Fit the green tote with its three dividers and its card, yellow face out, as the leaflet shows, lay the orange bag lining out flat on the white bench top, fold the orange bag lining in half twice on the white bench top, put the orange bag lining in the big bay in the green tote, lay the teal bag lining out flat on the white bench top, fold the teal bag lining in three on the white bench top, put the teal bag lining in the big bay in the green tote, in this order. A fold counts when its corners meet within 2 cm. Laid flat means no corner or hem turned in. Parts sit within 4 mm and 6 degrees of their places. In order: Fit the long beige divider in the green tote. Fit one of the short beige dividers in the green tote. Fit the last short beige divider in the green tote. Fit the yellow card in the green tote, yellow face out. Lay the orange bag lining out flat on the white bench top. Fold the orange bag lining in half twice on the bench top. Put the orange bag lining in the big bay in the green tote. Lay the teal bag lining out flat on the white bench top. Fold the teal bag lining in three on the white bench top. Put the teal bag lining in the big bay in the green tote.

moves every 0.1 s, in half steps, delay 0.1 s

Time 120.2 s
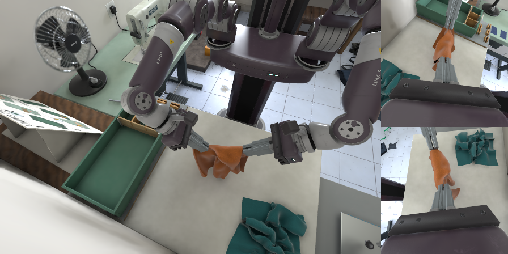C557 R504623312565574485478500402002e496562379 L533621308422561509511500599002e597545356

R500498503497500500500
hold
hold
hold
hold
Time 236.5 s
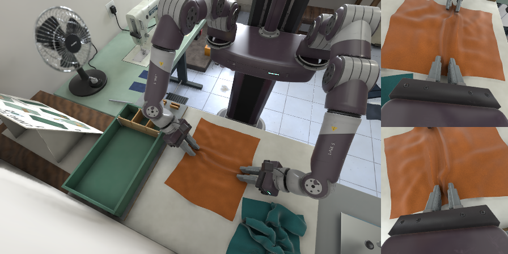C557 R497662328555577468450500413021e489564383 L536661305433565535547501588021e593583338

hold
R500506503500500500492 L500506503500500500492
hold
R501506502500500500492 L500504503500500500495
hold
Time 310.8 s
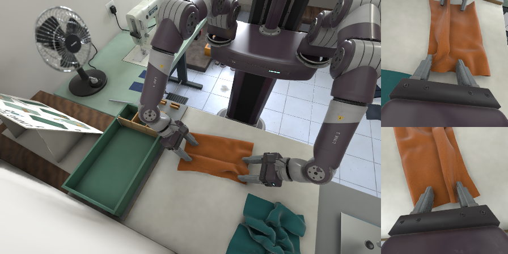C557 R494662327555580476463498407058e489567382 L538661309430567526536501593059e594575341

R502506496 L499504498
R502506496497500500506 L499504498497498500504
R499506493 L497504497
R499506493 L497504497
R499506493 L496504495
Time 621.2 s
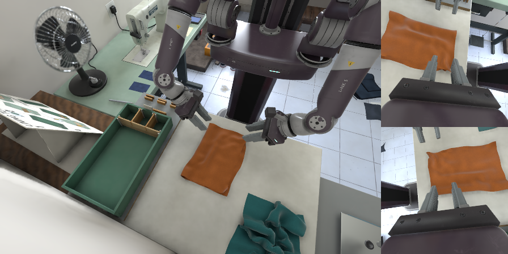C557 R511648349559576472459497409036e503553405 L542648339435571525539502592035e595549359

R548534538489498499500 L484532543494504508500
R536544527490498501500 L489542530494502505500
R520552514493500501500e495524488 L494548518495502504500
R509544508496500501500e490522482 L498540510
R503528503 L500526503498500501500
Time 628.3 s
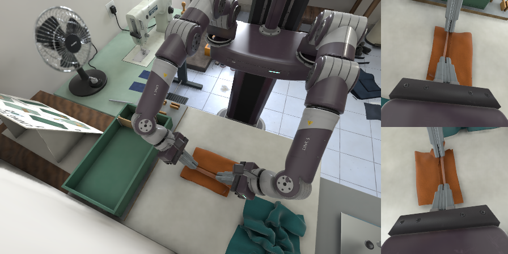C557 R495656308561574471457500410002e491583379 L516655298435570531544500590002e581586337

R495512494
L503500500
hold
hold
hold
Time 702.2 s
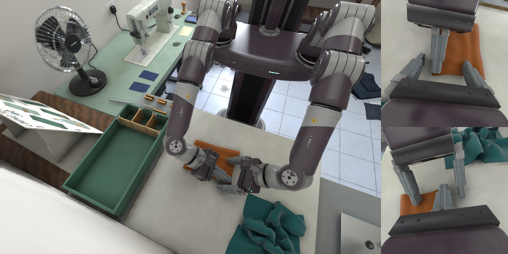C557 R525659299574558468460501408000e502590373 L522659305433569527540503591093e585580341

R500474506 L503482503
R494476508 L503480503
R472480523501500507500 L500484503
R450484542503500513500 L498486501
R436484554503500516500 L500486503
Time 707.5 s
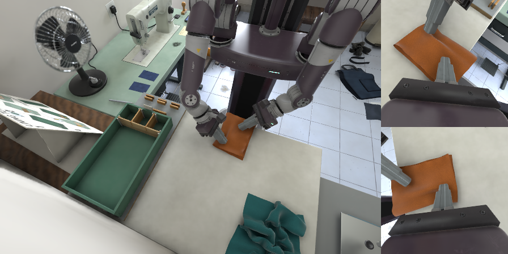C557 R525661338554579470451499413000e509561394 L544661353426566489486501599000e597556376

hold
hold
hold
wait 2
R504484502501500502500e503502500 L501486504502504499500e499486496
R505464503502500506510 L504470502502506499500
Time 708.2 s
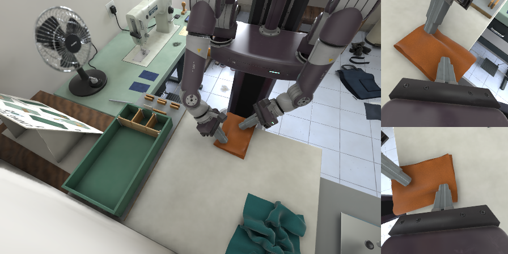C557 R526661338554579470452500412000e510561395 L544660353426567489486501599000e597555376

R508456509502500514509 L515460493500510500500
R512462521501498520513 L531462484500512503500
R520468530499496527500 L548464473500516503500
R524474535499496533523 L558468464500518503500
R527478538498496535500 L563468460500518503500
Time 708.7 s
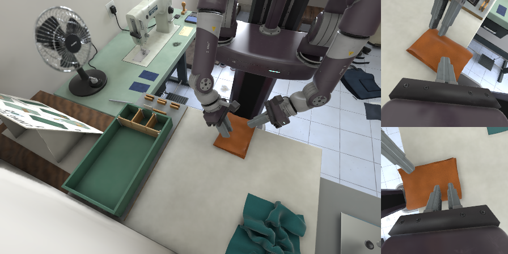C557 R529652343537588471454490412033e518548403 L553650347425566498498501600000e604548372

R525480539498496535512 L563470463503518503500
R528486539497496534500 L560476468501518502500
R529494541496500532509 L552484475500516503500
R531502540492504531500 L540490482500514503500
R534506537489506527511 L532494489501512502500
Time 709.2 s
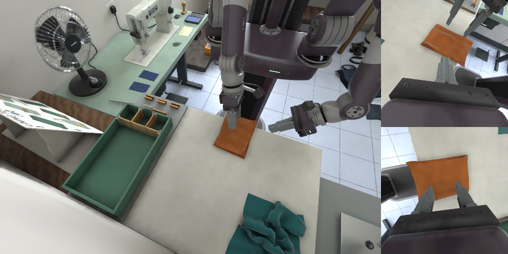C557 R537649353509594467460473412054e529536409 L567645339423563509513501599000e613547365

R535512538491506526500 L528496492501512502500
R535516538491506526510e568492472 L526498494500512503500
R533518540489508527500 L526498494500510503500e515508480
R529516541491508526500 L524498498501510502500
R518506527494504515500 L514498498
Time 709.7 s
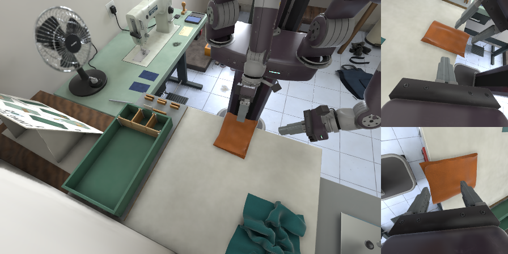C557 R546652362484590459463456418075e548533402 L574644337423562518523500597000e617548360

L504502499500502500500
R498500504500500500500 L498498501
hold
hold
R492516491500500500510
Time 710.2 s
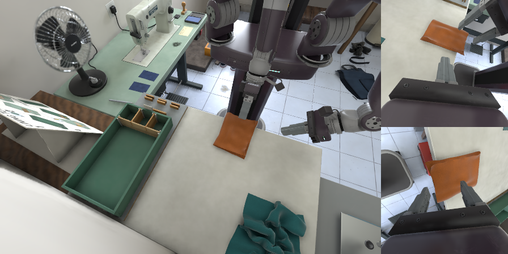C557 R546653364482589458464454419075e550534402 L575645337423562518524500597000e618549359

R483532480
R482540479
R487538482
R490534485
R491528484
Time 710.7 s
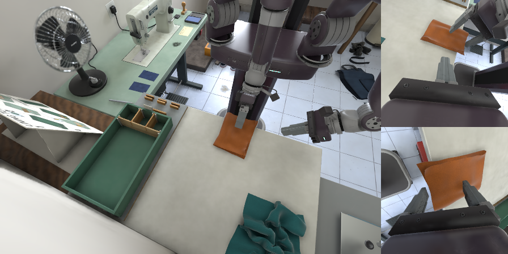C557 R543663358482589459464455418085e550543394 L575645337423562518523500597000e618549360

R491514484
R491500486
R494486490
R495478494
R497474497
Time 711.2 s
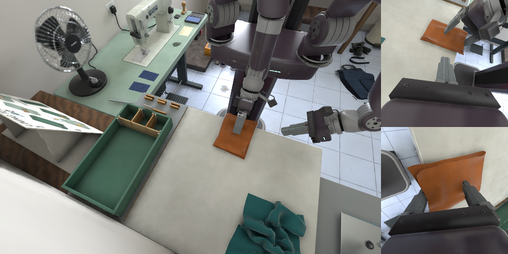C557 R541662355482589458464455419085e548543393 L575645337423562518524500597000e618549359

R497474497
R496476495
R496478495
hold
R498494501
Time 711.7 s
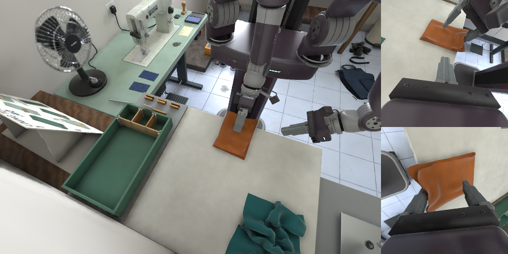C557 R541657353482589458464455419085e546539395 L575645337423562518524500597000e618549359

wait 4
R497500503
hold
hold
hold
R503504510500500500481
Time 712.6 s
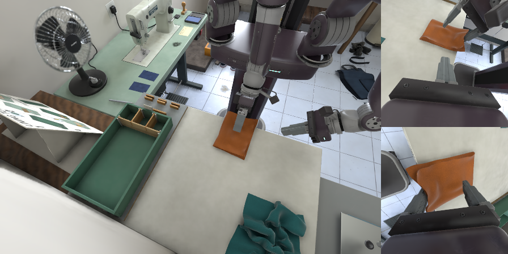C557 R540657353482589458464455419085e546539394 L575645337423562518524500597000e618549359

R505508519500500500461
R508508522
R508508522500500500475
R505508519
R504508517500500500489
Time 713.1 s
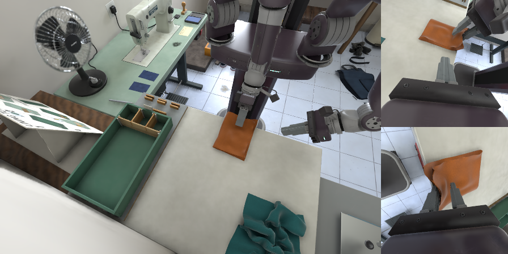C557 R542660358481589459464455419030e548541395 L575645337423562518524500597000e618549359

R504506515
R504506515500500500491
R505504512
R503502510500500500496
R502502509
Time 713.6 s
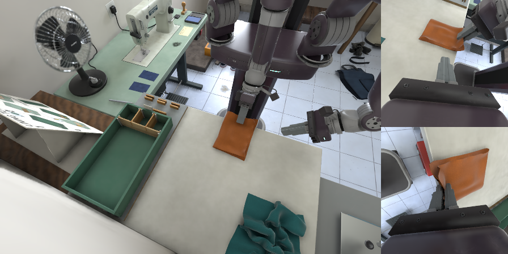C557 R544661360481589458464454419006e550542396 L575645337423562518524500597000e618549359

R501504510
hold
R498500504
hold
hold
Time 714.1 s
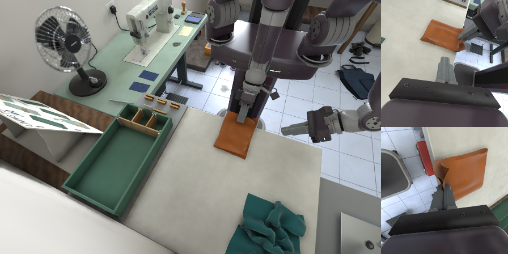C557 R544661361481589458464454419006e550542396 L575645337423562518524500597000e618549359

hold
R498484501
R496466498
R494450490499500498490
R490444482496500501500
R488438476494500502500
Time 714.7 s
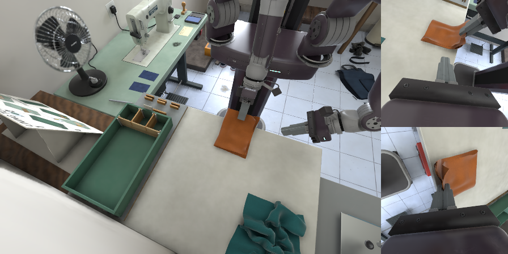C557 R543652359482589457464454419005e547534400 L575645337423562518524500597000e618549359

R484434472493500504500
R483432467493500504500
R482432466493500504500
R479430463490500506500
R477428460488502507500
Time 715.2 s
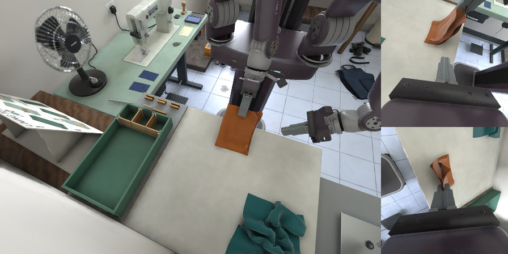C557 R538634350479585451466447422005e540524408 L575645337423562518524500597000e618549359

R474430457485502507500
R472432458485500507500
R468432459482500507500
R464434460482500507500
R458438462482500507500
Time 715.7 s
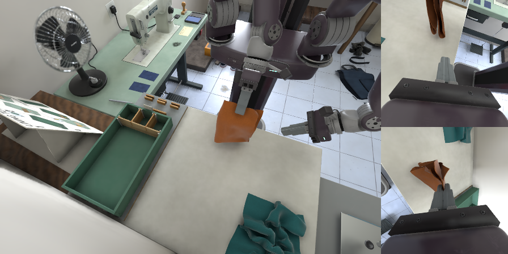C557 R530617338474576441469435430005e535519414 L575645337423562518524500597000e618549359

R460442468485500507500
R475462482490500506500
hold
hold
R501498502
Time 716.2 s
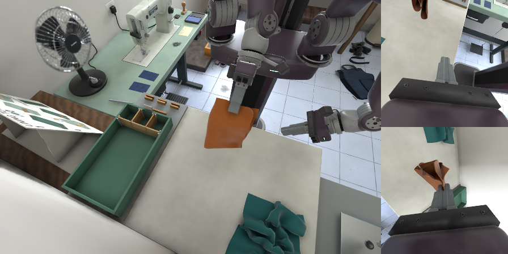C557 R525609333471571435472429435005e533518417 L575645337423562518524500597000e618549359

hold
hold
hold
hold
hold
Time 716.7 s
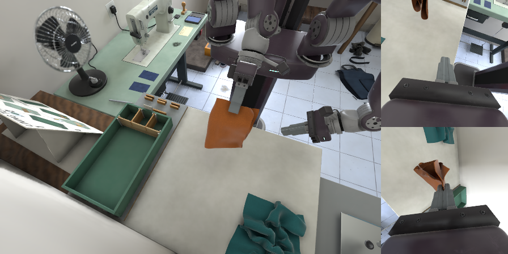C557 R525609333471571435472429435005e533518417 L575645337423562518524500597000e618549359

hold
hold
hold
hold
hold
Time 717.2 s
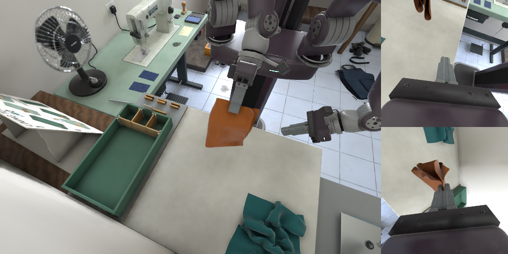C557 R525609333471571435472429435005e533518417 L575645337423562518524500597000e618549359

hold
hold
hold
hold
hold
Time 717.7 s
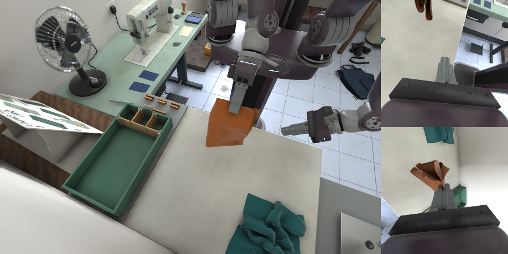C557 R525609333471571435472429435005e533518417 L575645337423562518524500597000e618549359

hold
hold
hold
hold
hold
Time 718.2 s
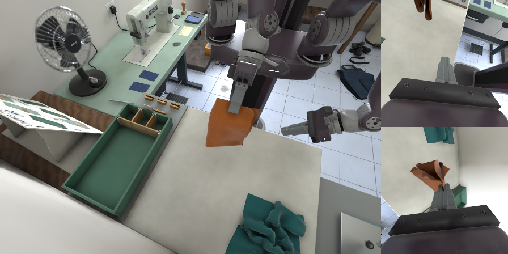C557 R525609333471571435472429435005e533518417 L575645337423562518524500597000e618549359

hold
hold
hold
hold
hold
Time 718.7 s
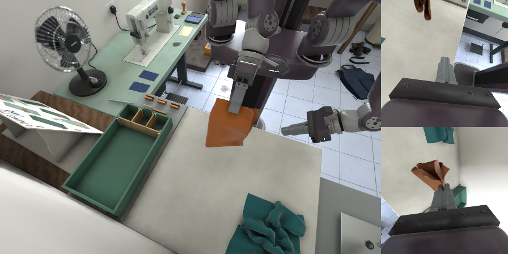C557 R525609333471571435472429435005e533518417 L575645337423562518524500597000e618549359

hold
hold
hold
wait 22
R461486488496500501500
R424472475491500502500
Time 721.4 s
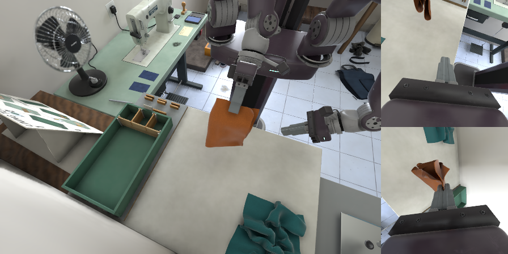C557 R522609332471570435472429436005e532518417 L575645337423562518524500597000e618549359

R405466471490502503500
R405466470488502505500
R405468470490500506500
R406470472490500506500
R404474473491502505500
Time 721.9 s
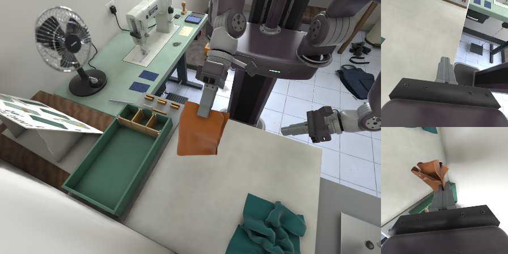C557 R498601324469563429475423442005e524518416 L575645337423562518523500597000e618549360

R404480473
R402486473496500501500
R404490476496500501500e464536488
R418492483
R434496490
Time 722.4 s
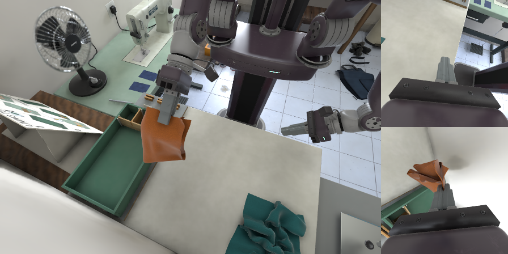C557 R474598317468561427475421444005e515525412 L575645337424562518523500597000e618549361

R444492490497500503500
R440496488e493528501 Le501496486
R422498485
R404498476496498501500
R403498475
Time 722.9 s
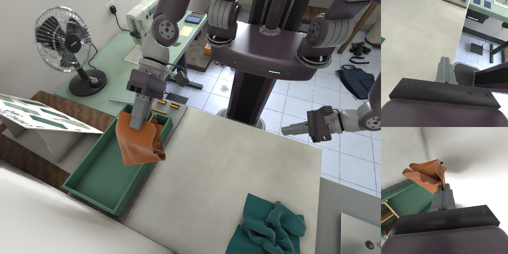C557 R455598312468560427476420445005e506534408 L575645337423562518523500597000e618548359

R415496480496502501500
R426496484496502501500
R436498486495500504500
R439500486
R439504486497500503500
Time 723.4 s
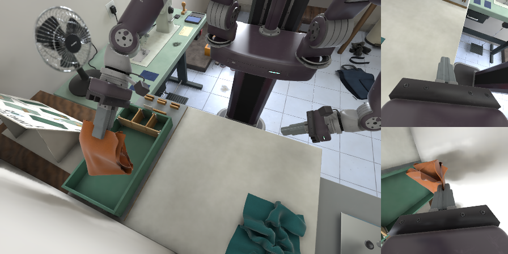C557 R436598307467558425477418447005e495541402 L575645337423562518523500597000e618548359

R439504486
R442506486496502501500
R447512487
R458518488
R472524492501500502500
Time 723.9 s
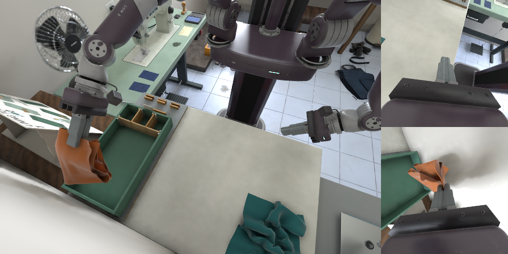C557 R421601304467557424477418449005e486551397 L575645337423562518523500597000e618548359

R484532493503500500500
R492536494503500500500
R498542494503500497500
R499542496503500497500
R499538496
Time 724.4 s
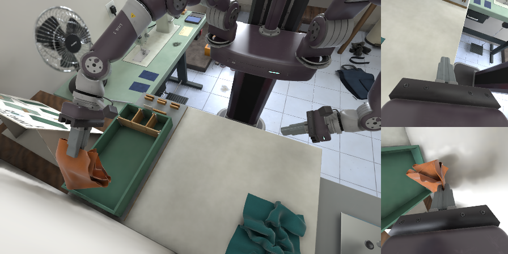C557 R419612302468560426475420446005e482558393 L575645337424562518523500597000e618548359

R500518497501500502500
R501504502
R503496503500500500500
hold
hold
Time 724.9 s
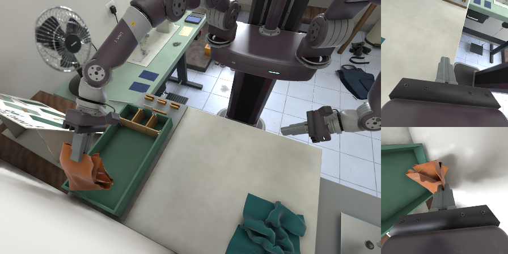C557 R418614301468560427476420445005e482559392 L575645337423562518524500597000e618548359

hold
hold
hold
R504496502
hold
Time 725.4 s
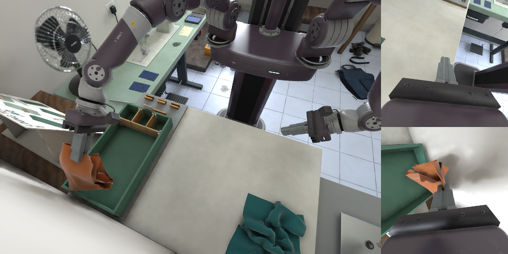C557 R419614301468560427476420445005e482559392 L575645337424562518524500597000e618548359

hold
hold
hold
hold
hold
R499516496503500497500
